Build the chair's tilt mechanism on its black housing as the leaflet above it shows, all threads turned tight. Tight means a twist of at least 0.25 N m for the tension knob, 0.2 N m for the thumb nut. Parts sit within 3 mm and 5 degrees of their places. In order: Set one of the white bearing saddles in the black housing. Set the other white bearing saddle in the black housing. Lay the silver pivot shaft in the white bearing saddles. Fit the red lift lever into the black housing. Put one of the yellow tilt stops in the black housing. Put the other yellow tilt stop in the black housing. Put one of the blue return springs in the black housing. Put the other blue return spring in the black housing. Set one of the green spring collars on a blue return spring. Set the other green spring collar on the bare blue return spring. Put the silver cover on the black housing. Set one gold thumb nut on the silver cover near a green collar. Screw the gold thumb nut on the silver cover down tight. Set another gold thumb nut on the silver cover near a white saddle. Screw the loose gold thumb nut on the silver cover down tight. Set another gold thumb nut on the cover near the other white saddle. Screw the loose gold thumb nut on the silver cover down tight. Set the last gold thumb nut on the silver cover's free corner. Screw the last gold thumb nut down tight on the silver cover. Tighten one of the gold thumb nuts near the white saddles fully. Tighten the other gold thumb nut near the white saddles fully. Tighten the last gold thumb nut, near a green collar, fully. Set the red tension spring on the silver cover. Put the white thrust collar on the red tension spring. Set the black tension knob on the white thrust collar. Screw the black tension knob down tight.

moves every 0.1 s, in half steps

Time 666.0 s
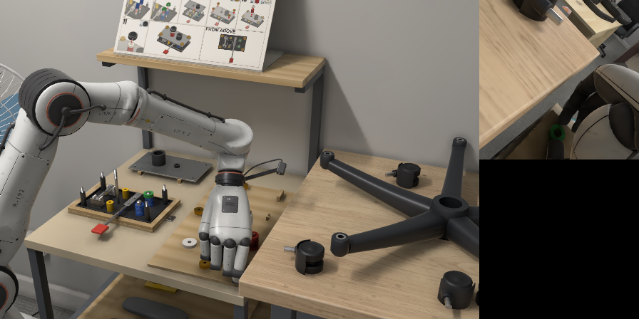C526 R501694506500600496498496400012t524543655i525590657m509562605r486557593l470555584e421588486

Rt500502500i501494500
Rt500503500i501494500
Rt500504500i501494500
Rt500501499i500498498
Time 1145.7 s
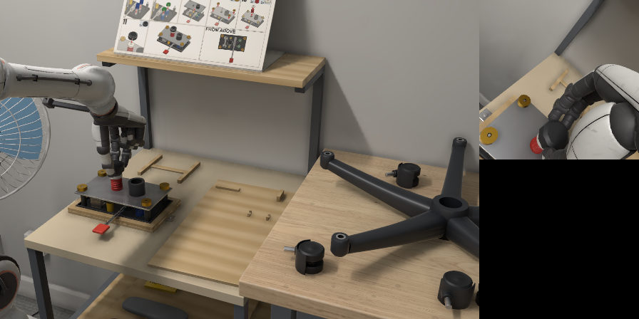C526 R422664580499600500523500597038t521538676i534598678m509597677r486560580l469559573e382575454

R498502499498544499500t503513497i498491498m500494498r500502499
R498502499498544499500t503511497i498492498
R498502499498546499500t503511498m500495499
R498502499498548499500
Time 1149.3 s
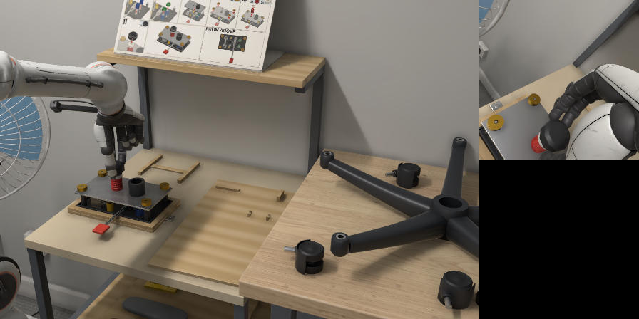C526 R422664580501600500492501600048t521532676i534601678m509601677r486557593l469555584e383575457

R503498500503452503500t500501500i500497500m500499500
R502498501502444501500t500504500i500495500m500496500
R500498500499434502500i500495500
R501498498499438502500t500504501i499499500m500496501
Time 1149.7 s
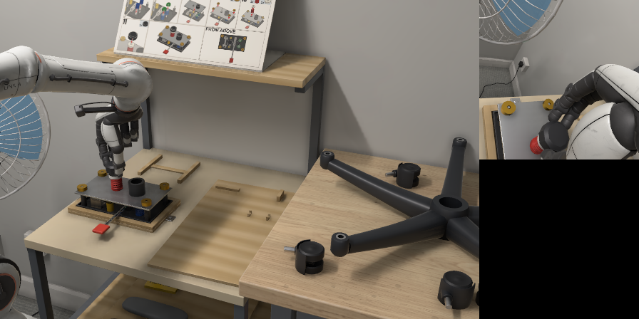C526 R422664580501600500450500586041t521535676i534598678m509598678r486557593l469555584e389575467

R503500497500466503500t500499500i499498499m499500500
Rt501508498i499493498m500496498r500500498l501501499
Rt501517496i499489498m500492497r500500496l501501496
R500498497499500502500t502521495i499487497m500490497r500500496
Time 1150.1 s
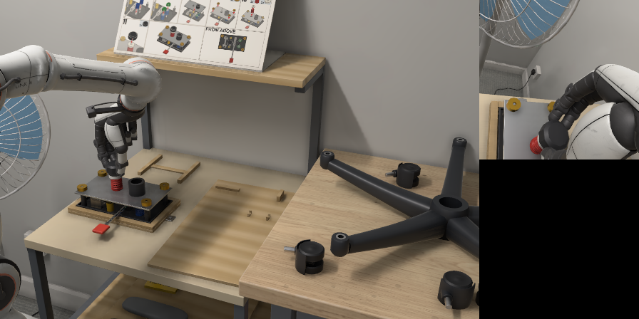C526 R423664580500600501442500581038t521538676i534597678m509597677r486557590l470556581e392576471

R500498497i498487497r500500496l501501496
Ri498486497m499490497r500500496l501501497
R500498497500510500500t502516496i499488497m500491497r500500496l501501497
R500498497500536500500t502515497m500492498r499501496l500501497
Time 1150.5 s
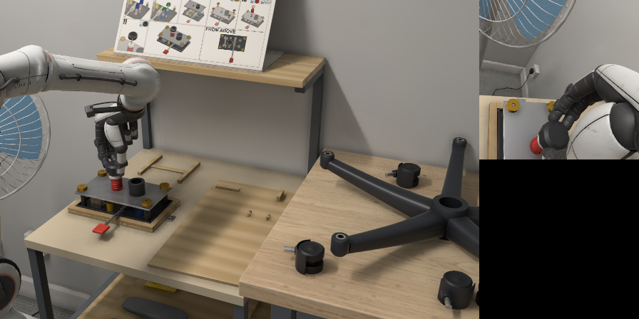C526 R423664580500600500447500585037t521538676i534596678m509596677r486557586l470557577e391576471

R500500497498560499500t502514497i499490498m500493498r499501496l500501497
R498500496498566499500t502513497m500494498r500501496l500501497
R498500496500562500500t502512497i498491498r500501497l500501497
R498500496501556498500t503510498i498492498m500495499r500502498
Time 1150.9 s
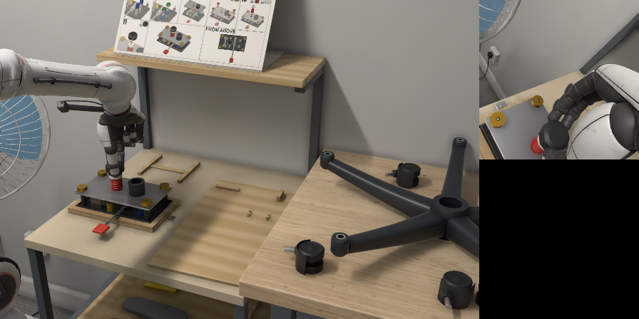C526 R422664580499600499491500600038t520537676i534596678m509596677r486559581l469559573e384575460

R498500496500550497500r499502498
R498502496500546497500
R500502497498544499500t503509498r499502499
R498502496498544499500
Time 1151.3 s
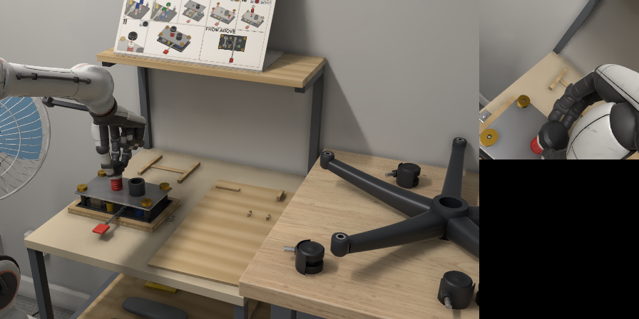C526 R422664580499600500526501597038t521537676i534597678m509596678r485561580l469559573e382575454

R498502496498544499500
R498502496498544499500
R498502496498546499500t502511498
R498502499498548499500
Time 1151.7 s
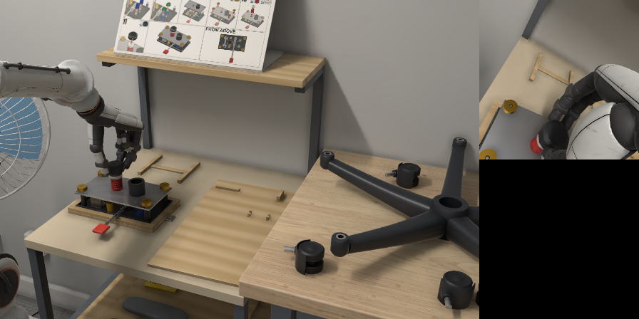C526 R422664580499600500557500583038t522537676i534597678m509596678r485561580l469559573e382575452

R498502499498550499500
R498502499498560499500
R498502499498570499500
R498502499498574499500
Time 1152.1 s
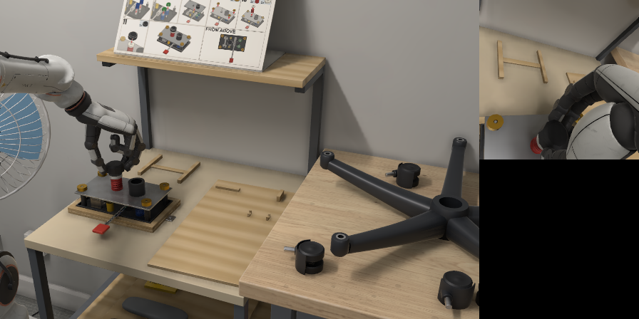C526 R422664580500600501588500547038t522537676i534597678m509596678r485561580l469559573e384575458

R498502499497574500500
R500502500497574500500
R499500502497574500500t502508499i499494499m500497499
R497500500497574500500t501503500i500498500m500499500
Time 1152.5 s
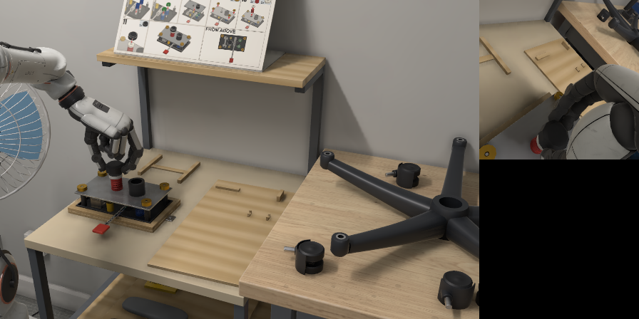C526 R422664580500600501600500494039t522536677i534597678m509596678r485561580l469559573e385576473

R497500500497568500500t501500500i500501500m500501500
R499502502497544500500t500499500i500501500m500501500
Rt500498500i500502500m500502500
Rt500498500i500502500m500502500
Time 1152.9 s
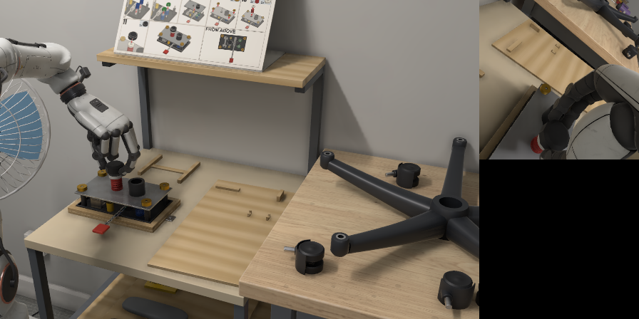C526 R422664581500600500595500468043t521535677i534599678m509598678r485561580l469559573e385579485

Rt500497500i500503500m500503500
R500498497t500498500
R500498497500494500500r500498503l501498503
R503498497500460500500r501497505l501497504
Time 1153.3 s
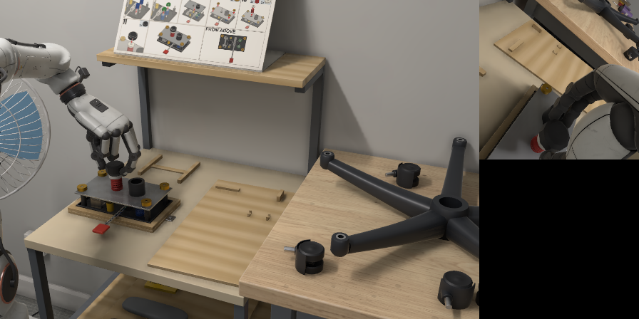C526 R421665581500600500596500474047t521533677i534601678m509601678r486560582l469558574e385578484

R503498497502424501500r501497509l500498508
R502496494502408501500t500499500l500499506
R501496496502406501500r500499506l501500503
R501498496503410500500i499500500l501500502
